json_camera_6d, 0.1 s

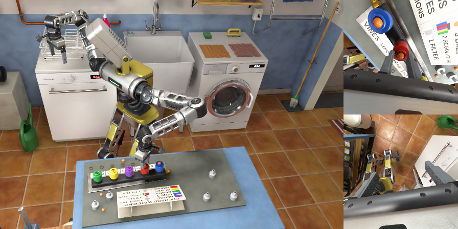R -644 -327 1682, -8 76 65, -75 -48 46, 110. L -139 254 1517, -8 75 65, -48 54 -69, 31. Base. Camera 1316, 8 -76 -65
{"right": {"position": [-0.644, -0.327, 1.682], "rotation": [-0.657, 0.450, -0.605, -0.749, -0.475, 0.461], "gripper": 0.110}, "left": {"position": [-0.139, 0.254, 1.517], "rotation": [0.871, 0.371, -0.322, -0.484, 0.542, -0.687], "gripper": 0.031}, "base": [0.000, 0.000, 0.000]}

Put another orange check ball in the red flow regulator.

{"right": {"position": [-0.644, -0.327, 1.682], "rotation": [-0.657, 0.450, -0.604, -0.749, -0.475, 0.461], "gripper": 0.110}, "left": {"position": [-0.139, 0.254, 1.517], "rotation": [0.871, 0.371, -0.322, -0.484, 0.542, -0.687], "gripper": 0.032}, "base": [0.000, 0.000, 0.000]}
